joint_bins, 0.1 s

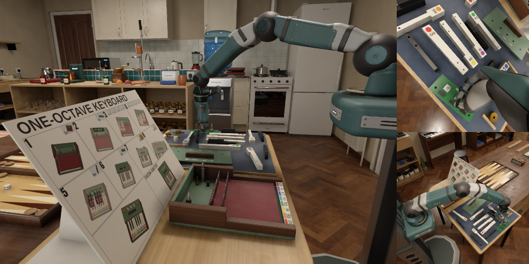R joints 17 66 62 52 -127, 658 -225 40, 20 -57 -80, -27 75 -60, 0, tips 13 31 125, 20 40 115, 5 41 112. Torso joints 635. Base. Camera 254 828 341, 37 -89 -28, -92 -38 -1

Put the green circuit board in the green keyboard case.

128 125 129 130 128 0 128 128 128 128 128 128 128 128 128 128 128 128 128
